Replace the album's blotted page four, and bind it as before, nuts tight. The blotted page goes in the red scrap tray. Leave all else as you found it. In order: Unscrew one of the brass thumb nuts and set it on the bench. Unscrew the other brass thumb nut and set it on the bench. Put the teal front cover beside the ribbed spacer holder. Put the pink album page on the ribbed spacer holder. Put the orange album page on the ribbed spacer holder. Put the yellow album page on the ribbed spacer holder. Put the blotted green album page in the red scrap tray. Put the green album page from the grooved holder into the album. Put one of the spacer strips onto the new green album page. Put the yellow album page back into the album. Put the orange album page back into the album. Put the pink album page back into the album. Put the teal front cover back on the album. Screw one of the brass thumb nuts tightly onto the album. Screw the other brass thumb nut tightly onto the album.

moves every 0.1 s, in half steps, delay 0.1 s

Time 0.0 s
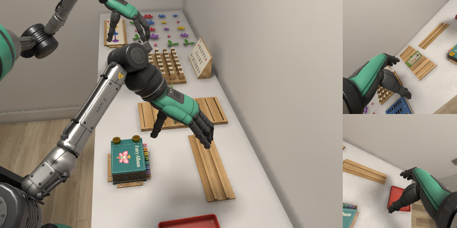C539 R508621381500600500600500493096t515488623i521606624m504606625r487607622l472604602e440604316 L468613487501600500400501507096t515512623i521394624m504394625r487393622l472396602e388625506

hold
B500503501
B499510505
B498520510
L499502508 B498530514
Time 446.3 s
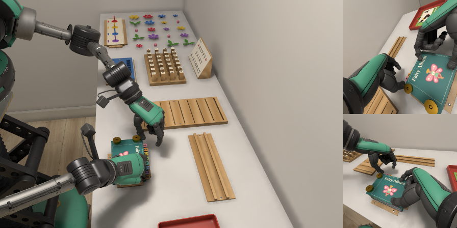C539 R473667402485574566597499522038t518510625i516583625m506544572r490541565l478539558e391615314 L488666424503600498410503543020t511476624i515426625m506457574r490460566l479461560e426628512

L464502494t504502500
L464502511t505506501
L475502527t504510502
L487502536t500514503
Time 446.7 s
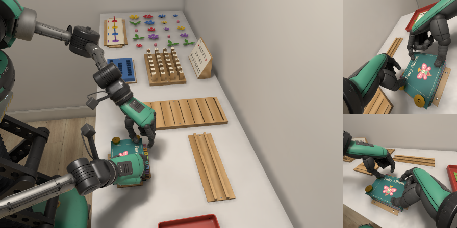C539 R473667402485574566597499522038t518510625i517583625m506544572r490541565l478539558e391615314 L481666425503600498410504544015t521471623i515426625m506457574r490460566l479461560e424629515

L496504528t495514502
Lt491512501
Lt491506500
Lt495501500
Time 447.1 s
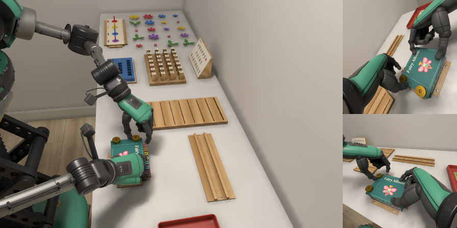C539 R473667402486574566597499522038t518510625i516583625m506544572r490541565l478539558e391615314 L480667429503600498410504543030t515486625i515426625m506457574r490460566l479461560e423629518

L501500503t499496500
L512500508t501495500
L525500513t502495500e502490505
L534500506e508488494
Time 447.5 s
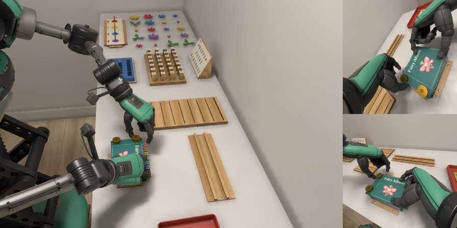C539 R473667402486574566597499522038t518511625i516584625m506544572r490541565l478539558e391615314 L482667430503600498410503543029t515485625i515426625m506457574r490460566l479461560e423629518

L535500491t500494499
L526500473t501492499
L515500463t503490499
L504500470t506491499
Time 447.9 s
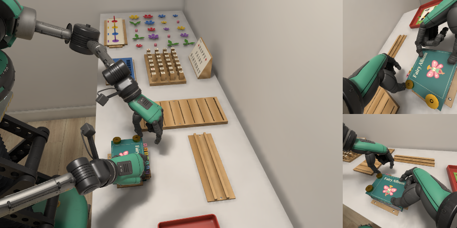C539 R473667402486574566597499522038t518510625i516583625m506544572r490541565l478539558e391615314 L488667428503600499410503543028t509484624i515426625m506457574r490460566l479461560e425627515

Lt509491499
Lt513489499
Lt515488499
L500498489498498499500t517487499
Lt518486499
Lt519484499
